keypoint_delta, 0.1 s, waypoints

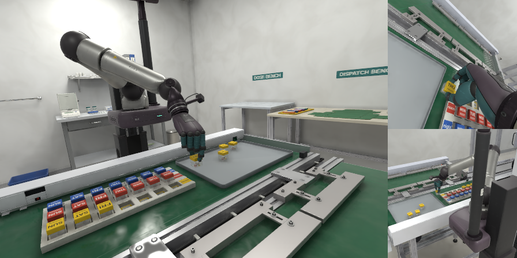R -9 205 573, 0 100 0, 52 0 -85, 13, tips 15 27 124, 15 66 125, 7 44 64, -10 42 57, -22 41 52. Base. Camera 286, -2 21 98, 100 8 0

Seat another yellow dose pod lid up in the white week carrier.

R467497470509501489493501511t501515496i502487497m500500500r500501499l500500500 B499500500
